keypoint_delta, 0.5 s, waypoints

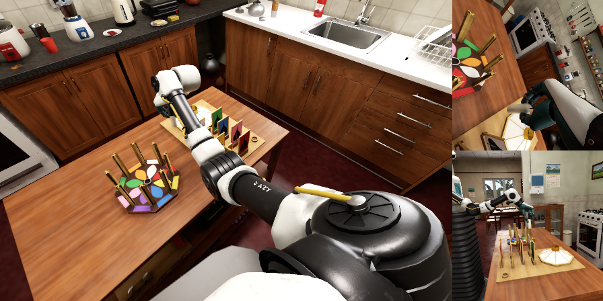R -212 510 608, 6 95 30, -98 -1 22, 15, tips 15 30 124, 24 60 126, 6 58 125, -10 42 56, -22 42 51. Base. Head -35 50. Camera 1542, 0 77 64, 100 0 0

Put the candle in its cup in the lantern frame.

R500499499487500503515500497t502513497i498492497m500496498r500500500l500500500 B460458581
